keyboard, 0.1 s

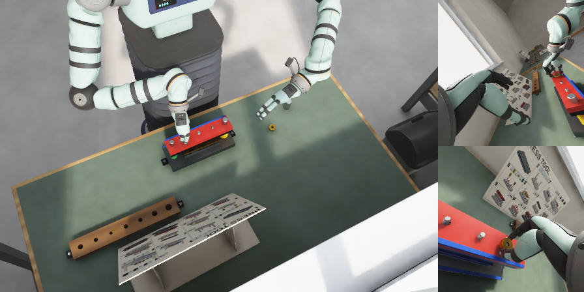R -68 1102 580, -1 100 0, 11 0 -99, 12, tips 13 21 105, 13 54 105, 5 38 53. L 190 975 613, -47 85 -23, 55 49 68, 69, tips 13 2 105, 20 -80 105, 5 -81 105. Base. Camera 1229, 4 89 45, 100 -4 0

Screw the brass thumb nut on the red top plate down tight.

R> d1 w1 q1 x12 thumb -1 -9 3 index -1 8 3 L> x1
